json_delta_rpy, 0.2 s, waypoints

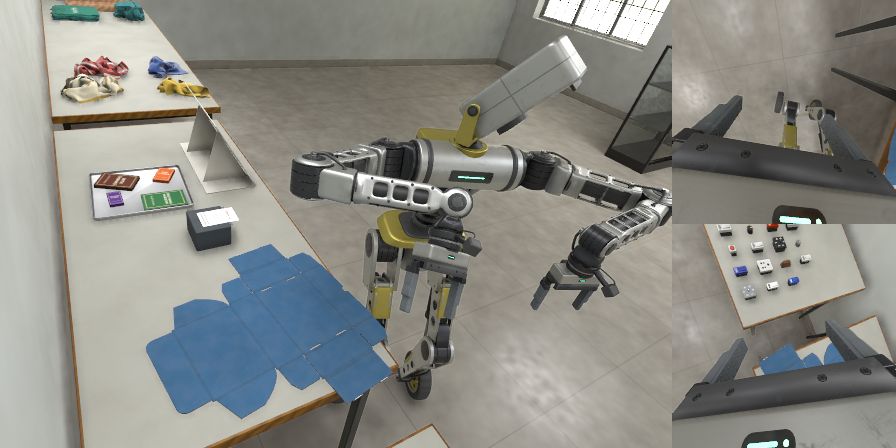R 484 -213 314, 57 -21 -79, 19 -91 38, 110. L 350 215 182, 0 0 -100, -1 -100 0, 110. Base. Camera 1003 -546 892, -79 19 -58, 13 98 14

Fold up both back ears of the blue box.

{"right": {"position": {"x": -0.9, "y": -0.1, "z": 0.5}, "rotation": {"roll": 0.0, "pitch": -0.1, "yaw": 0.0}}, "left": {"position": {"x": -0.7, "y": -0.2, "z": 0.4}, "rotation": {"roll": 0.0, "pitch": -0.1, "yaw": 0.0}}, "base": {"forward": -0.9, "left": 0.0, "turn_left": -1.4}}
